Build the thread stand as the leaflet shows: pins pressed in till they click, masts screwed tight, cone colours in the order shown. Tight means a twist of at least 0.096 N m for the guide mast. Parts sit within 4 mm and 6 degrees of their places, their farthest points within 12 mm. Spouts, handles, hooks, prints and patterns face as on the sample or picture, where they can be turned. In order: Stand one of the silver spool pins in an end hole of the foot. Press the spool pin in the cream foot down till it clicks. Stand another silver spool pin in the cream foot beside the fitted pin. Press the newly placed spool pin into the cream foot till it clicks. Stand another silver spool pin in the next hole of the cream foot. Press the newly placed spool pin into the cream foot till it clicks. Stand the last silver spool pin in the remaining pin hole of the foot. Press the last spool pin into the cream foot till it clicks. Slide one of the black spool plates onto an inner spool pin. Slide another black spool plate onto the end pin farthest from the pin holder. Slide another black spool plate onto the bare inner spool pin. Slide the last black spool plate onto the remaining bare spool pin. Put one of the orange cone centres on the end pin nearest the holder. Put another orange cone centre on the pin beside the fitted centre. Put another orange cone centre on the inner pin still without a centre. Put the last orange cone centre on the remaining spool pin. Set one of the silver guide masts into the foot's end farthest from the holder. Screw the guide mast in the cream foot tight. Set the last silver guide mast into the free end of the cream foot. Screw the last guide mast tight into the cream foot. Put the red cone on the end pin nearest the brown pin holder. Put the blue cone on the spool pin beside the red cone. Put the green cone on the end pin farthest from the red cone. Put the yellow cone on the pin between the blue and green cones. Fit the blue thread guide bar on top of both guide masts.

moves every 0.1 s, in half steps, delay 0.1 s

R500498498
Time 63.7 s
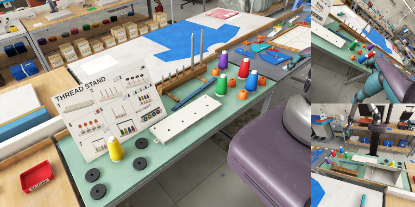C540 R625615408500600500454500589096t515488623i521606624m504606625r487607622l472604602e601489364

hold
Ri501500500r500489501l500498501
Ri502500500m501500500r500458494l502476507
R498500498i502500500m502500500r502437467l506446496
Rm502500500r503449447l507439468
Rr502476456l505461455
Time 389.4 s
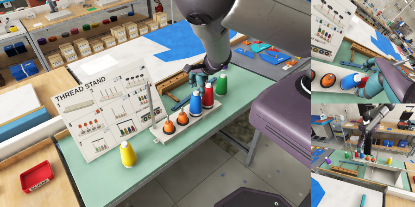C540 R531630424499600500471500596058t515510624i524583625m506583626r490540562l479539556e518520340

R609454524500494500500r500500502
R618478533500494500500r500500502
R617496549500492500500r500500502l501500502e488534613
R608502568500492500500r500500502e494542634
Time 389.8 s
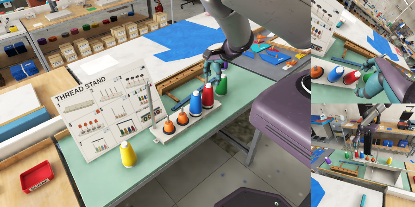C540 R549623429500600500467500595058t515510624i524583625m506583626r490540564l478539557e522513349

R589504589500492500500r500500502e506542639
R570504606500494500500l500500501e520536633
R552506615502494500500e527532620
R541510617502494500500e530536608
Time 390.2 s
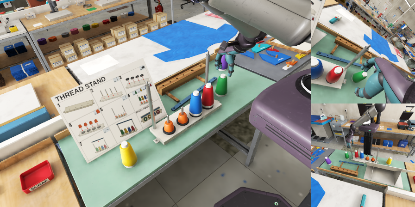C540 R564624445500600500463500593058t515510624i524583625m506583626r490540566l479539559e522520373

R531532598502494500500e525550594
R522556573e516562577
R512562541500498500500e505560550
R505550518
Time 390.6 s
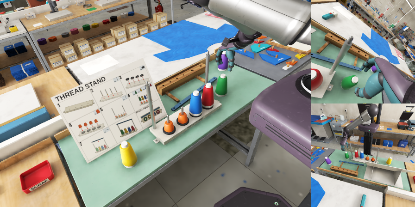C540 R569630461500600500460500592058t515510624i524583625m506583626r490540566l479539559e527527390

R502528502
R502512498
hold
hold
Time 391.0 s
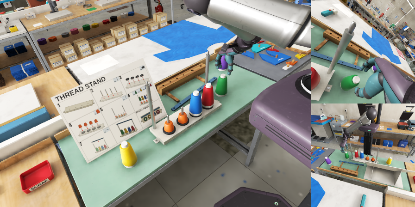C540 R569635462500600500460500592058t515510624i524583625m506583626r490540566l479539559e527533394

hold
R500514498
R500532498
R500554498
R502564500e497556518
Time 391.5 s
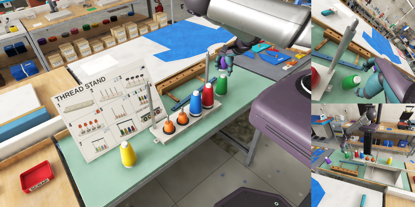C540 R569637462500600500460500592058t515510624i524583625m506583626r490540566l479539559e527535395

R502558500e495554514
R502544498
R502524498
hold
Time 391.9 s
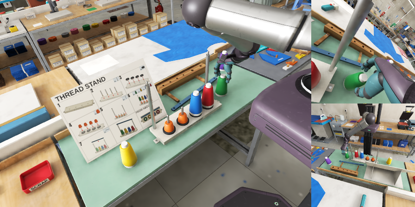C540 R569648462500600500460500592058t515510624i524583625m506583626r490540566l479539559e526543397

hold
hold
Rt500505500i500495500m500495500
hold
Rt500505500i500495500m500495500
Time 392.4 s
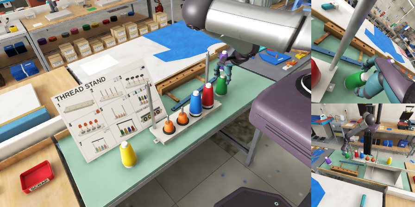C540 R569649462500600500460500592056t515511624i524582625m506582626r490540566l479539559e526545397

Rt500504500i500495500m500495500
Rt500504500i500495500m500494500
Rt500504500i500495500m500494500
Rt500504500i500495500m500494500
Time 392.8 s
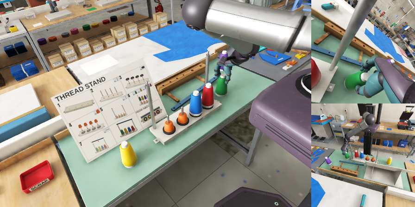C540 R569649462500600500460500592043t515517625i524575625m506575626r490540566l479539559e526545397

Rt500499500i500495500m500499500
Rt500502500i500499500m500498499
Rt500507499i499499500m500497499r500500499l500500499
Rt501513498i499497499m500495498r500500497l501500497
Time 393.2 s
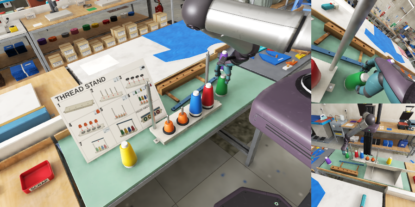C540 R569649462500600500460500592041t515516625i524571626m506572626r490540566l479539559e526545397

Rt501514498i499495499m500494498
Rt501512498r500500497l501501497
Rt501513498i500494499m500493498r500500497l501501497
hold
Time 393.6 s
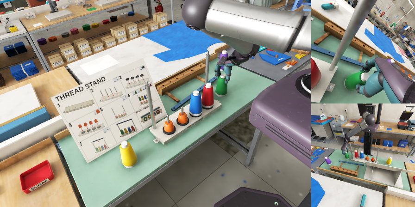C540 R569649462500600500460500592038t515519624i524571625m506572625r490540563l479539556e526545397

Rr500500497l500500498
hold
Rr500501497l500500498
R502496498
R502482498
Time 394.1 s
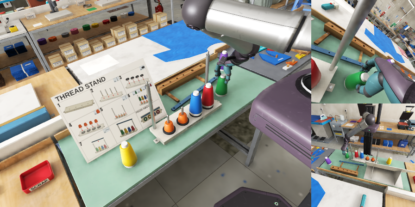C540 R569649462500600500460500592038t515519624i524571625m507572625r490540559l479540553e526545397

R502462498r500501498l500501499
R500428492
R499402482e498420462
R492386459500498500500r499501499l500501499e493406440
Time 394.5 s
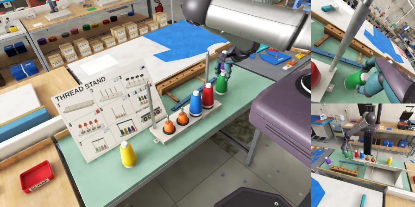C540 R569644462500600500460500592038t515519625i524571625m507572625r490541557l479541552e527540396

R488388435500496500500e491404419
R481406411500494500500
R476426390500494500500
R471450378500492500500e490434387
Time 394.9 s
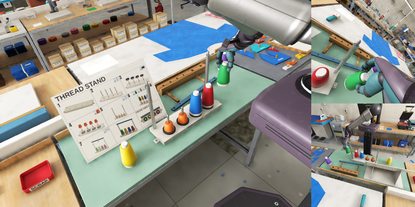C540 R566625453500600501458500591038t515519625i524571625m507572625r490542556l478542551e525523383

R467466372500492500500e491448379
R459476373498492500500e495456372
R449478377498490500500e506454356
R434478384498490502500e523448343
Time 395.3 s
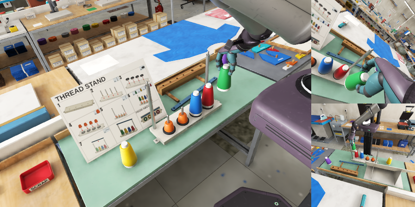C540 R560617431501600501454499589038t515519625i524571625m507572625r490542556l478542551e523513362

R422478393500490500500e543446338
R405478408500490500500e563442345
R392476422500490500500e578442366
R381478439498490502500e580444404
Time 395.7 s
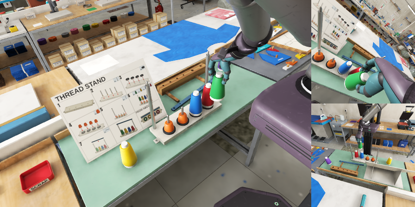C540 R547614412501600501449500586038t515519625i524571625m507572625r490542556l478542551e529504335

R374476455498490502500e573446442
R369478471500492500500e561452483
R367480482500492500500e547454515
R367482486500492500500
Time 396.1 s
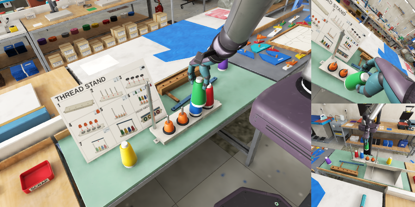C540 R525610403500600500444500583038t515519625i524571625m507572625r490542556l478542551e542494322

R370486491500492502500
R388510494500492502500
R412540495
R448556497
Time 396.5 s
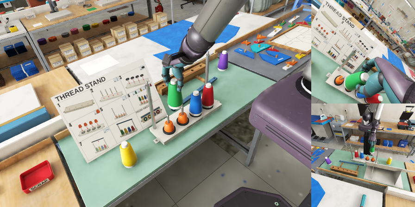C540 R502608401500600500441500580038t515519625i524571625m507572625r490542556l478542551e546489331

R478550497
R498530498
hold
hold
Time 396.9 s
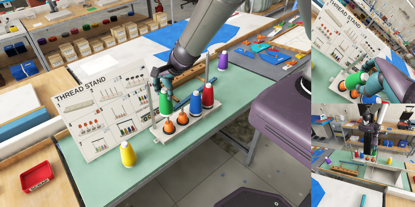C540 R495617401500600500440500580038t515519625i524571625m507572625r490542556l478542551e536499328

hold
hold
R504508498
R506518496e478534473
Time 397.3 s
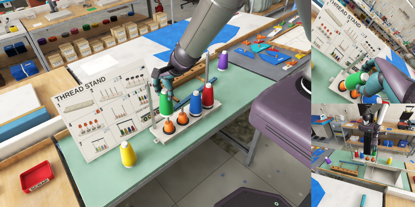C540 R496618401500600500440500580038t515519625i524571625m507572625r490542556l478542551e535499327

R506528496e470548466
R506532498502500500500e470550468
R504540500e467556476
R504548500e465564478
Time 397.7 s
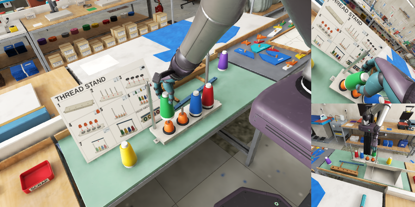C540 R496622400500600500440500580038t515519625i524571625m507572625r490542556l478542551e531506322

R502562500e459580474
R502572498e457596474
R502568498e465586478
R504554500e475570485
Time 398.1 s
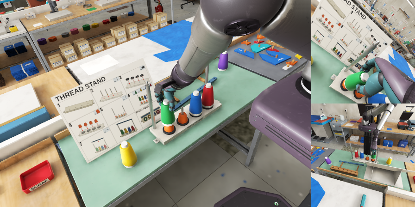C540 R496632400500600501440500580038t515519625i524571625m507572625r490542556l478542551e524519318

R504538500e484550491
R504528500e488536493
Re494520496
hold
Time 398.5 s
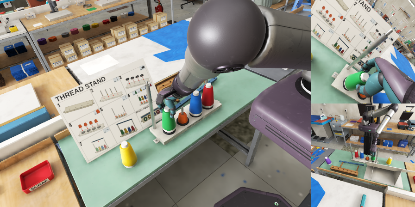C540 R496641400500600501440500580038t515519625i524571625m507572625r490542556l478542551e520530316

R502500500
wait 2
Rt501507499i499497499m500497499
R502498500t500501500i500500501m500499500
Rt500498500i500502500m500502500
R502494500t500496500i500504500m500504500
R502480500t500490500i500512500m500511500r500499502l500499501
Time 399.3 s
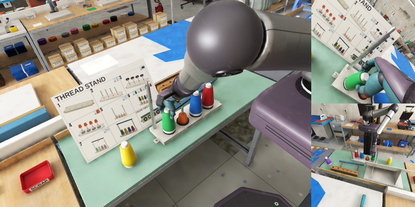C540 R496642401500600501440500580040t515517625i524572626m507573626r490542556l478542551e520531316

R502460500t500492500i500510500r501497503l501497503
R504428500t500496500m500506500r500499506l501498505e531414518
R504400500r500499504e552378529
R504378498t500501500r500500503l500500502e577346546
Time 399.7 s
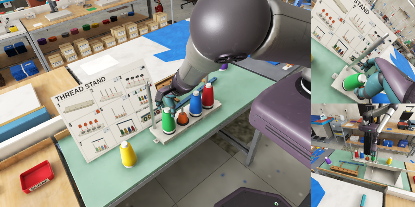C540 R496636401500600501440499580059t515509625i524583626m507583626r490540559l479539554e522523317

R502370496t500501500r500500502l500500502e606328574
R500372492498498500500r500500502e632324606
R499378488r500500502e657338637
R490392461500492500500r500500502l501500502e652374619
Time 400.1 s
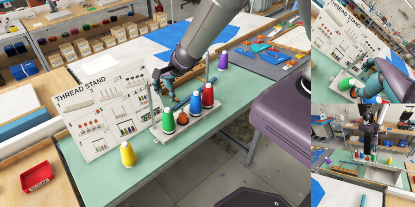C540 R496615400500600500440500580058t515510625i524583626m507583626r490540563l478539557e538496328

R478410429502488500500r500500502
R466446394502482500500r500500502
R457482377500478500500l500500501
R439508382500476500500
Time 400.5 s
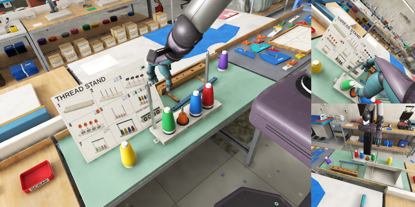C540 R493599390500600501435499576058t515510625i524583626m507583626r490540565l479539559e561478343

R422520397500476500500
R400522422500476500500
R385522445498476500500
R380534469498478500500
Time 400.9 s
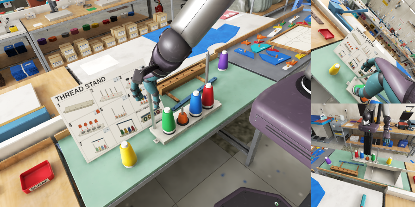C540 R480601371500600501424499566058t515510625i524583626m507583626r490540566l479539559e556481338

R385552481498480502500
R408580489500484502500
R436604492500490502500
R468620496
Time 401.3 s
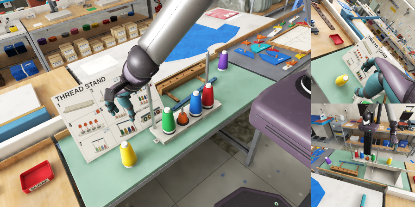C540 R459609366500600500417500556058t515510625i524583626m507583626r490540566l479539559e541491341

R488620497500498502500
R500600500
R502572500
R504540500
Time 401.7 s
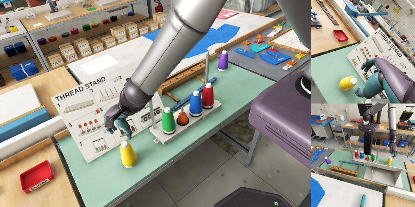C540 R455630366500600500416500554058t515510625i524583626m507583626r490540566l479539559e527508329

R504518500
R502504500
hold
hold
